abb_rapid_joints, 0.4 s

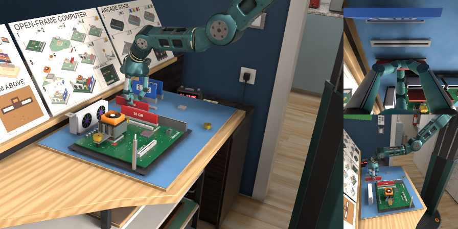R joints 32 32 49 -20 -47 -143, 516 -298 48, 2 4 -100, -52 86 3, 2, tips 0 -6 152, 6 3 152, -13 8 152. Torso joints 825. Base. Camera 478 946 563, -8 -91 -41, -100 5 7
MoveAbsJ [32.1,32.4,49.0,-20.1,-47.2,-143.2], vmax, fine, tool0;
g_MoveTo 2.2;
Set_thumb [0.0,-6.1,152.0];
Set_index [6.0,3.5,151.7];
Set_middle [-13.1,7.6,152.1];
Set_torso [824.6];
Set_base [0.0,0.0,0.0];

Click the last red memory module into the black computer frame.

MoveAbsJ [32.0,31.6,53.0,-19.3,-50.2,-144.5], vmax, fine, tool0;
g_MoveTo 6.9;
Set_thumb [0.0,10.5,142.2];
Set_index [-13.3,-8.2,136.7];
Set_middle [8.3,-4.5,137.9];
